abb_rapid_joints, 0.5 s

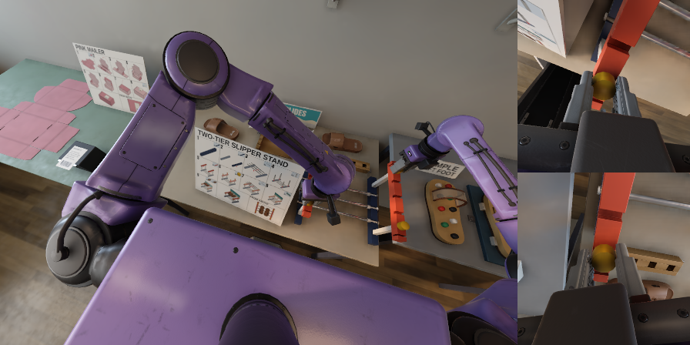R joints 64 59 114 83 -68 -109 -146, 551 -390 189, 0 0 -100, -38 93 0, 28. L joints 113 -6 62 103 -52 -67 129, 331 -95 189, 0 0 -100, 24 -97 0, 26. Torso joints 835. Base. Head 17 63. Camera 110 18 750, 43 13 -89, 30 -96 0
T_ROB_R: MoveAbsJ [63.7,59.4,114.4,83.0,-67.9,-109.3,-146.1], vmax, fine, tool0;
T_ROB_R: g_MoveTo 28.1;
T_ROB_L: MoveAbsJ [113.5,-5.6,61.9,103.2,-52.3,-66.8,129.2], vmax, fine, tool0;
T_ROB_L: g_MoveTo 25.8;
Set_torso [834.8];
Set_base [0.0,0.0,0.0];
Set_head [17.2,63.0];

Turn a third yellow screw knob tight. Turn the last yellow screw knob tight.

T_ROB_R: MoveAbsJ [64.6,59.8,113.0,83.5,-67.9,-108.0,-129.0], vmax, fine, tool0;
T_ROB_R: g_MoveTo 16.9;
T_ROB_L: MoveAbsJ [110.3,-3.9,63.9,103.0,-54.2,-70.4,113.7], vmax, fine, tool0;
T_ROB_L: g_MoveTo 17.0;
Set_base [-0.1,0.0,0.0];
Set_head [17.0,63.0];
